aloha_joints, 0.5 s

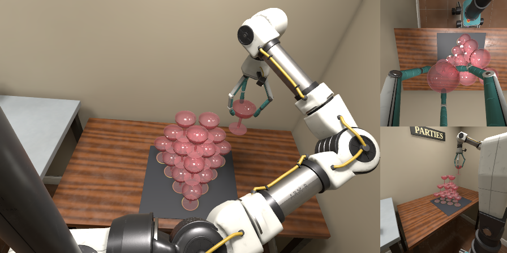R joints 121 67 -90 103 108 -113 -15, 503 -419 1190, 0 0 -100, 58 82 0, 74, tips 0 -44 199, 38 22 199, -37 22 199. Torso joints 358. Base. Camera -130 -147 1733, 71 -10 -70, -7 -99 7
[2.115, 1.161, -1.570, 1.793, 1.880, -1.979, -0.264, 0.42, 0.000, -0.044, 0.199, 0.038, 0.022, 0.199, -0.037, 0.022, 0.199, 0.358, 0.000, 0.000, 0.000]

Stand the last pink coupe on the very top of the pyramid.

[2.213, 0.916, -1.671, 1.771, 2.011, -1.871, -0.056, 0.34, 0.000, -0.040, 0.199, 0.033, 0.019, 0.199, -0.033, 0.019, 0.199, 0.358, 0.000, 0.000, 0.000]
